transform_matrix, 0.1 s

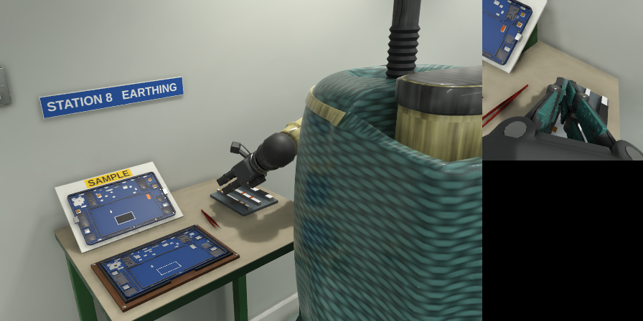R 547 156 867, 68 41 -61, 52 -85 0, 6. Camera -479 442 1337, 89 -29 -35, -32 -95 -4
matrix: 0.515 0.520 0.681 0.547 0.318 -0.854 0.412 0.156 0.796 0.004 -0.605 0.867; gripper: 0.006

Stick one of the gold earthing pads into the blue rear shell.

matrix: 0.455 0.655 0.603 0.530 0.398 -0.756 0.520 0.168 0.796 0.004 -0.605 0.872
